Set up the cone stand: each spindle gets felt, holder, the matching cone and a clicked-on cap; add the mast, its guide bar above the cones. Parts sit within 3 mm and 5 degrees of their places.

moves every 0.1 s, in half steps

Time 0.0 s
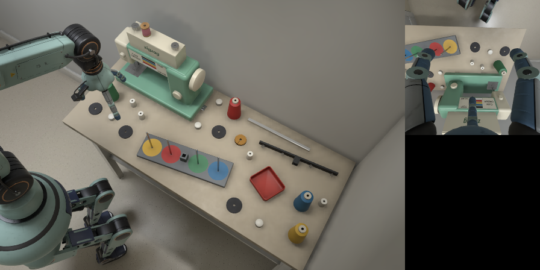C563 R417735409500600501452499587142t500418647i571541647m429541647e358649347

hold
B500499501
B502496503
B504492507
B505488510
B507484514
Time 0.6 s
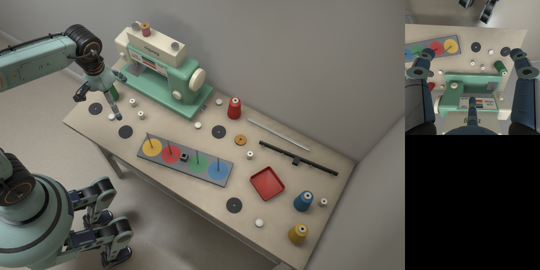C563 R418735408500600501450499587142t500418647i571541647m429541647e361649345

B509481517
B511477519
B512474522
B513472524
B514469527
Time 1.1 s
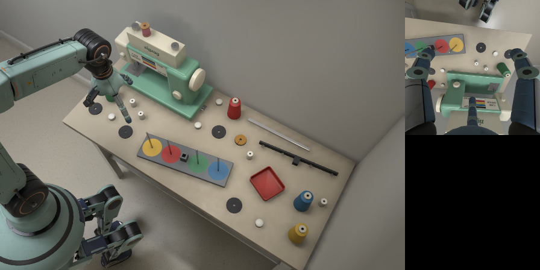C563 R425735404500600501444499583142t500418647i571541647m429541647e373649338

B515467528
B516465530
B517464531
B518463532
B518463532
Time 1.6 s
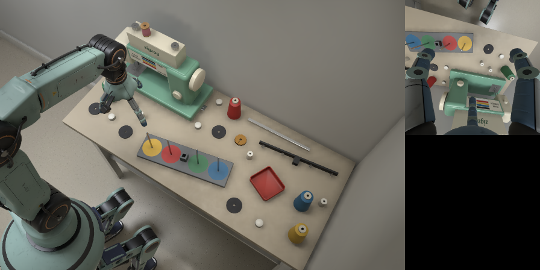C563 R434735400500600501435499576142t500418647i571541647m429541647e391649328

B517463532
B517463533
B518463533
B517464531
B516465529
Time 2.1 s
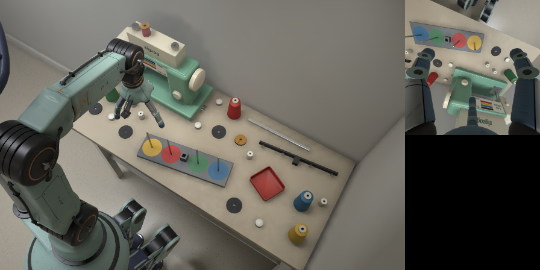C563 R447735397499600501426499567142t500418647i571541647m429541647e412649320

B515467528
B514470526
B513473524
B512475521
B510478519
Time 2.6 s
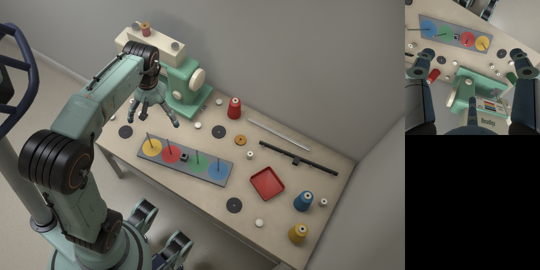C563 R457735396499600500420499559142t500418647i571541647m429541647e429649316

B508481516
B506485513
B505489509
B503493506
hold
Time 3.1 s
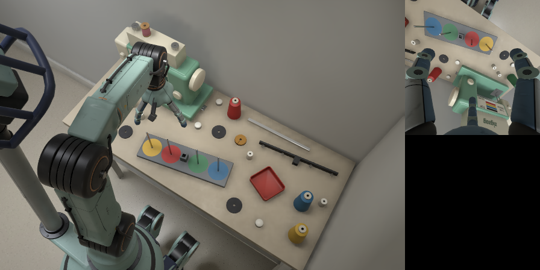C563 R461735395499600501417499556142t500418647i571541647m429541647e437649314

hold
hold
hold
hold
R480490500t500509500i492495500m508495500
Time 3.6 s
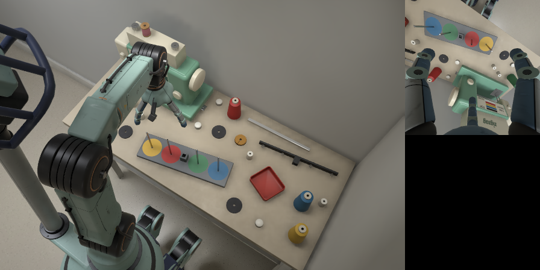C563 R461735395499600500417499556142t500418647i571541647m429541647e437649314

R453482504t500512500i490494500m510494500
R425494514t500511500i491495500m509495500
R407512524500502500500t500508499i491495499m509495499
R403528535500504500500t500506500i491495500m509495500
R403536539t500505500i491495500m509495500
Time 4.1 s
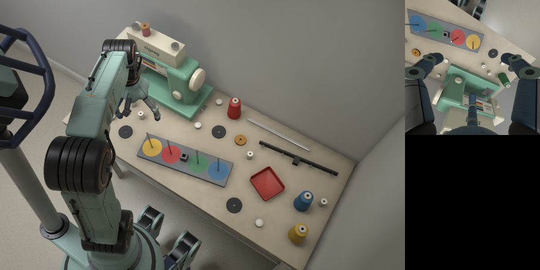C563 R441736400500600500418500557114t500434647i556532647m444532647e439649316

R406540543501504503500t500506500i490494500m510494500
R407546545501504503500t500507500i490494500m510495500
R411550547502504501500t500508500i490494500m510494500
R414552550502504501500t500508500i490494500m510494500
R415556553501504503500t500508500i495497500m509495500
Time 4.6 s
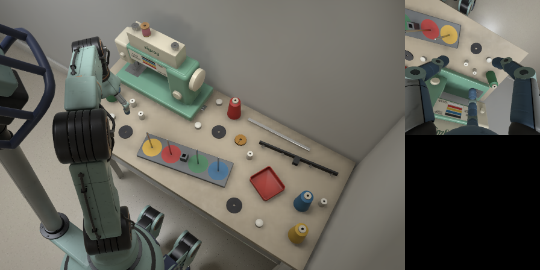C563 R416748412501600500420500560085t500445647i541524647m459524647e436653333

R418560555501504503500t500508500i496498500m504498500
R423562554502504501500t500508500i496498500m503498500
R427564554502504501500t500501500i496498499m504498499
R432568554501504503500t500509498i485492496m515491496
R434574554501504503500t500505500i499500500m501500500
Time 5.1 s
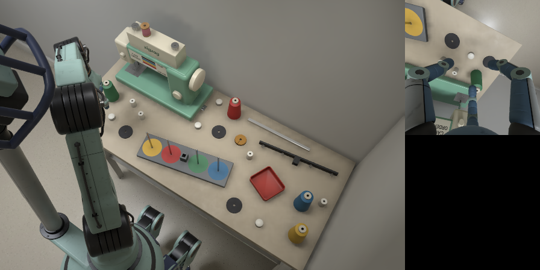C563 R395765426500600500422500563065t500454646i533519646m468518646e425662355

R440578555500504500500t500505500m496502501
R449582554502504501500
R460592548502504501500
R472594540
R485582526i501500500
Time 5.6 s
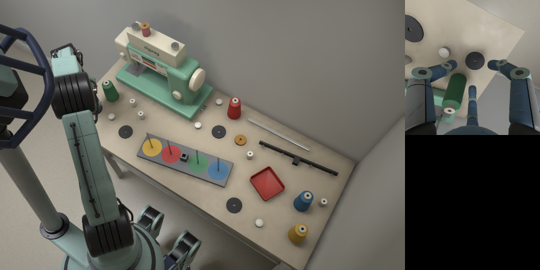C563 R382789439501600499424501565066t500459646i535521647m465520647e414679373

R495562513
R500534504
hold
hold
R500500500
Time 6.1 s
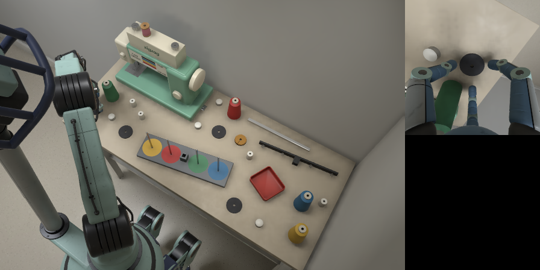C563 R382797441500600500424500566066t500459646i535520647m465520647e413683377

R500502500
R500510496
R501516492
R500520494
R501518498
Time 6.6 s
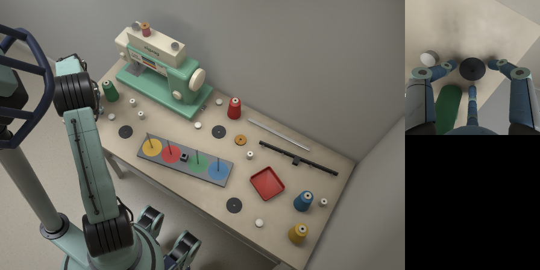C563 R382801440500600500424500566066t500459646i535520647m465520647e412684377

R500512500
hold
hold
hold
Rt500512500i490494500m510494500
hold
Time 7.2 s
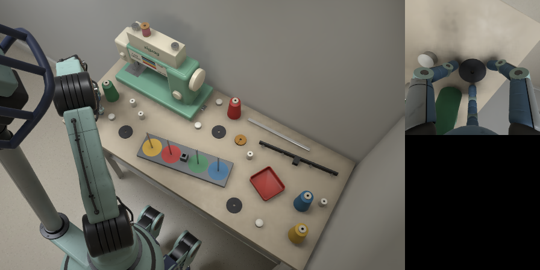C563 R382802440500600500424500566056t500465647i531518647m469518647e412685378

Rt500512500i489494500m511494500
Rt500502500i498499500m502499500
Rt500504499i494497498m506497498
Rt500504498i493496497m507496497
Rt500506498i492495497m509495497
Rt500505499i493496498
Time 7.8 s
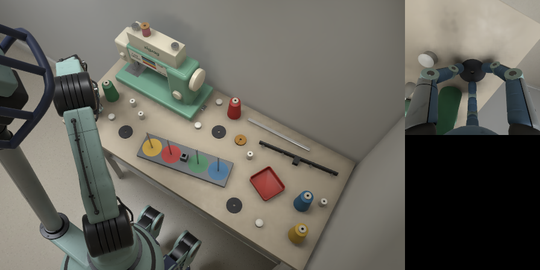C563 R382801440500600500424500566040t500473646i525514646m476514646e412685378

R501488498t500505499i492496498m508496498
R501464498i491496497m509496497
R509438493500502500500t500506498i490495497m510495497
R525418482500504500500t500507498i489495496m511495496
R541414470500506500500t500508497i488494495m512494495
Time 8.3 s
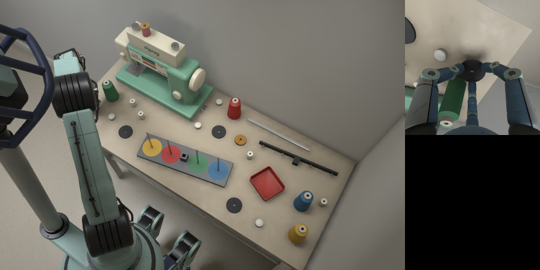C563 R383792439500600500425500566039t500473646i525513646m476513646e415677372

R556420459500506500500t500509497i487494495m513493495
R569432451498506499500
R575444447498506499500
R578450444498508499500
R581458441498508499500
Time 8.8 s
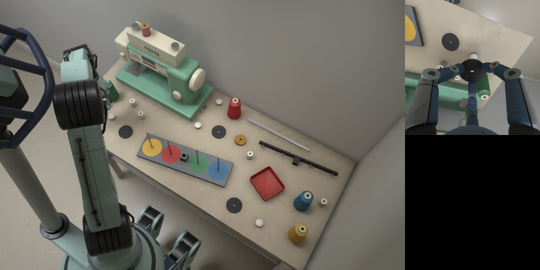C563 R402771425500600501430499571039t500474646i525513646m476513646e428662355

R584464440498508499500
R584468440498508499500
R584474440498508499500
R587478439498506499500
R587484437498506499500
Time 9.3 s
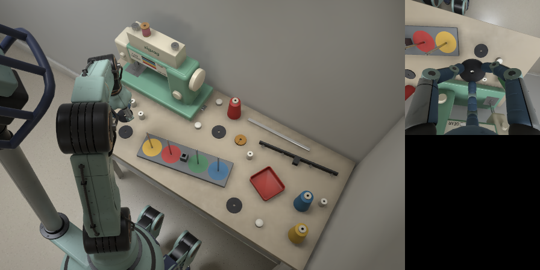C563 R423763410499600501435499576039t500474646i525513646m476513646e437653335

R585490438498506499500
R573500446
R556514461
R533518479
R514510493
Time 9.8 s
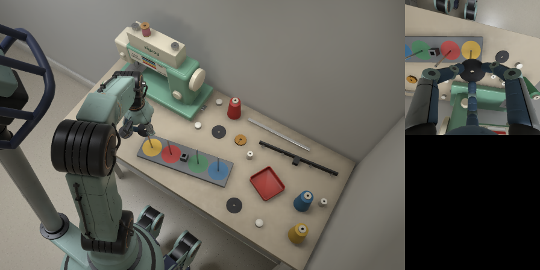C563 R442764396499600500437499578039t500474646i525513646m476513646e439651324

hold
hold
hold
R499506497
R500514496
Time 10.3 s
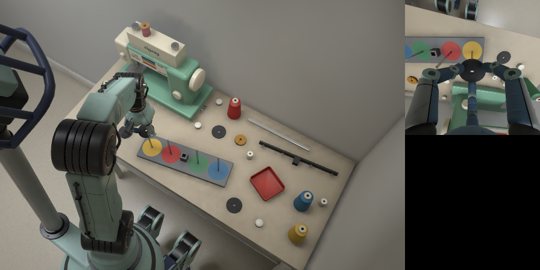C563 R443765395500600500437500578039t500474646i525513646m476513646e439651324

R500518496
R501518498
R500528500
R500544500
R499556502
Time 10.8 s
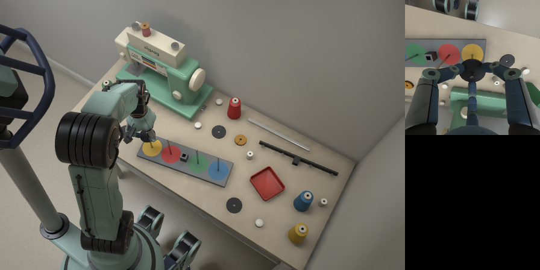C563 R443773395500600500437500578039t500474646i525513646m476513646e440652329

R499564502
R500568500
R500564500
R500558500
R500548500
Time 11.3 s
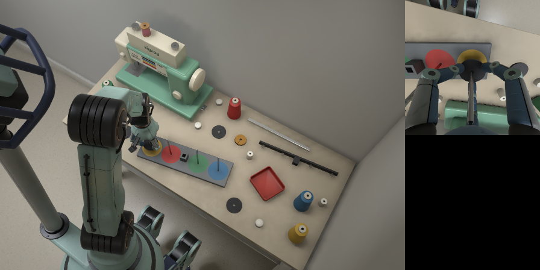C563 R443791395500600500437500578039t500474646i525513646m476513646e441657342

R500526500
hold
R500500500
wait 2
Rt500503498i492497497m507497497
Rt500493500i503503499m497503499
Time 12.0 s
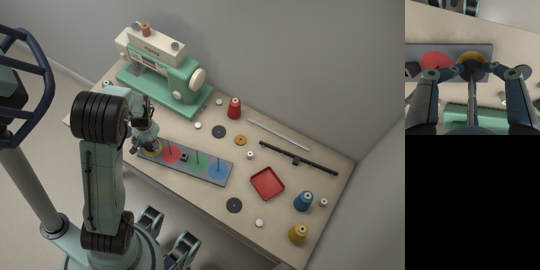C563 R443793395500600500437500578039t500473646i525513646m476513646e442658345

Rt500486500i510507500m489507500
Rt500486501i512508501m488508501
Ri509505501
Rm496502500
Ri501501500
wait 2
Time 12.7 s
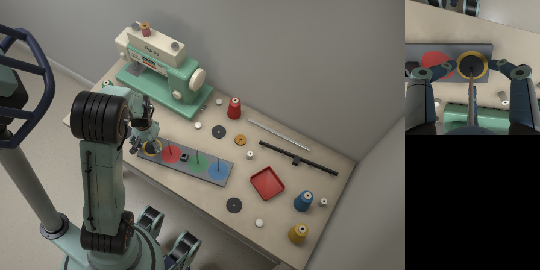C563 R443793395500600500437500578066t500459646i535520647m465520646e442658345

R500496500
R500476500
R500454500
R500428500
R494414498
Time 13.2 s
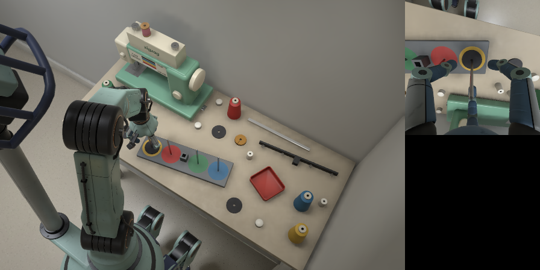C563 R443783395500600500437500578066t500459646i535520647m465520646e441654337

R467434495
R437466495
R422506510
R422538526
R428558541
